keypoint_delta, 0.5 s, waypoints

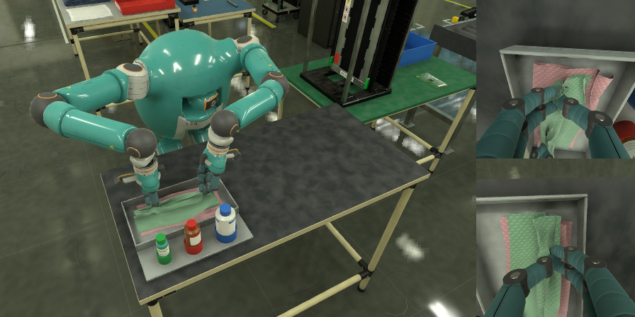R -239 741 669, -7 99 13, -44 -14 89, 0, tips 0 -1 145, 12 2 146, -12 2 147. L -88 743 722, -25 97 -5, 44 7 -90, 0, tips 0 7 146, 12 -6 147, -12 -3 148. Base. Camera 798, 1 66 76, 100 -1 0

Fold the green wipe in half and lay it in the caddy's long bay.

R499484501t500496500i500502500m500502500 L499486502499500504499500504t500483492i500513494m500514493 B500500500
